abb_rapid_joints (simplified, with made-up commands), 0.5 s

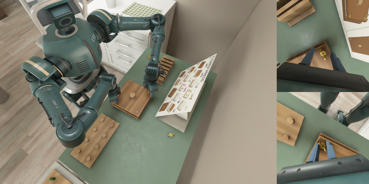R joints 92 24 -105 131 -98 78 66, 274 -54 909, 0 0 -100, -66 76 0, 23. L joints 94 32 -105 104 90 -76 122, 434 106 912, 0 0 -100, 77 -64 0, 54. Torso joints 404. Base. Camera 616 -337 1680, -27 45 -85, 86 50 -1
T_ROB_R: MoveAbsJ [91.9,24.4,-105.4,130.7,-98.4,77.8,65.9], v10, fine, tool0;
T_ROB_R: g_MoveTo 23.0;
T_ROB_L: MoveAbsJ [93.6,31.8,-105.2,103.7,90.0,-76.4,121.8], v10, fine, tool0;
T_ROB_L: g_MoveTo 53.6;
Set_torso [403.5];
Set_base [0.0,0.0,0.0];

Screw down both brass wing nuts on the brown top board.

T_ROB_R: MoveAbsJ [91.3,24.3,-106.1,130.4,-99.5,77.4,66.0], v10, fine, tool0;
T_ROB_R: g_MoveTo 0.0;
T_ROB_L: MoveAbsJ [93.9,31.7,-105.6,103.5,90.1,-76.1,138.0], v10, fine, tool0;
T_ROB_L: g_MoveTo 13.6;
Set_torso [404.4];
